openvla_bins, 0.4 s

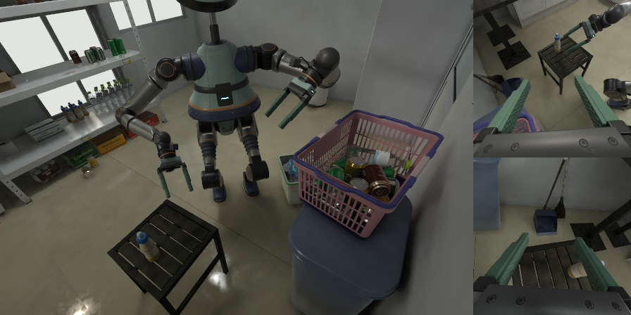R -218 129 847, 38 89 -26, -81 18 -55, 80. L 124 -124 710, -65 73 21, -39 -55 74, 77. Camera 1297, -9 -77 -63

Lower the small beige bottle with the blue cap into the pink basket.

79 167 143 154 179 145 254 128 128 128 128 128 128 245
